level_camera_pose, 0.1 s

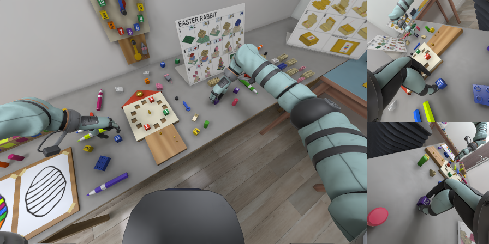R 156 457 379, 1 100 0, -86 0 -51, 9, tips 13 24 104, 13 53 105, 6 36 61. L -264 413 186, 0 100 -1, -87 0 -50, 18, tips 13 -18 104, 13 -61 105, 6 -36 62. Base. Head 0 45. Camera 1235, 0 87 50, 100 0 0
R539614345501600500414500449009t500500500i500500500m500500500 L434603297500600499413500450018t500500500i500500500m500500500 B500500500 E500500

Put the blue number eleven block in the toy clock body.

R539614345501600500414500449000t502510498i502491498m500500497 Lt500499500m500500499 E499500
